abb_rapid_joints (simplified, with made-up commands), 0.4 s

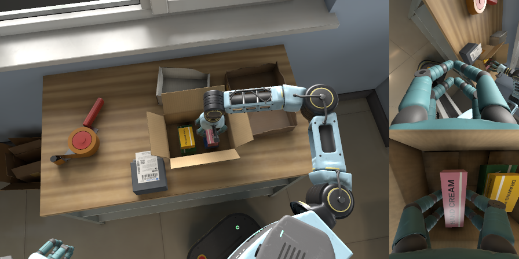R joints 98 46 -106 98 94 -80 -8, 491 -196 83, 0 0 -100, 51 86 0, 34, tips 19 -25 131, 19 25 131, -19 25 131, -19 -25 131. L joints 143 92 -121 98 -60 91 -51, 431 390 269, 25 -52 -82, 36 -73 57, 0, tips 19 5 130, 19 -8 131, -19 -7 131, -19 6 130. Torso joints 605. Base. Camera 214 115 1156, 27 -23 -93, -64 -77 0
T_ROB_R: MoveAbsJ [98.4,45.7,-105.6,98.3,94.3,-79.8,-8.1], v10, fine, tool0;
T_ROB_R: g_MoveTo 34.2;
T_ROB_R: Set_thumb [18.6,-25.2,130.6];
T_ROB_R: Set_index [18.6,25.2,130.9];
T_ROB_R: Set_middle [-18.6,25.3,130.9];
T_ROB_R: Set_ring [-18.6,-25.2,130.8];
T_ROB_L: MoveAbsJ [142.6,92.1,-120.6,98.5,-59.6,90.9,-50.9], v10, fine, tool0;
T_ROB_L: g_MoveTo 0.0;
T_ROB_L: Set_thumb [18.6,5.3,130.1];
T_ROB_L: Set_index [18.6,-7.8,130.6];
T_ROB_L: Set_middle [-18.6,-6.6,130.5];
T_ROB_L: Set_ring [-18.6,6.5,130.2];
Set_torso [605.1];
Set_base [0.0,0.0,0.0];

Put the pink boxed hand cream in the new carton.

T_ROB_R: MoveAbsJ [98.4,45.2,-108.1,98.1,94.0,-77.1,-8.0], v40, fine, tool0;
T_ROB_R: g_MoveTo 19.3;
T_ROB_R: Set_thumb [18.6,-17.0,128.5];
T_ROB_R: Set_index [18.6,11.5,127.2];
T_ROB_R: Set_middle [-18.6,11.6,127.2];
T_ROB_R: Set_ring [-18.6,-11.8,127.2];
T_ROB_L: MoveAbsJ [142.7,92.0,-120.5,98.3,-59.5,91.1,-50.8], v10, fine, tool0;
T_ROB_L: Set_thumb [18.6,3.3,129.3];
T_ROB_L: Set_index [18.6,-4.6,128.9];
T_ROB_L: Set_middle [-18.6,-3.6,129.6];
T_ROB_L: Set_ring [-18.6,2.6,128.8];
Set_torso [603.5];
Set_base [-0.2,0.1,0.0];
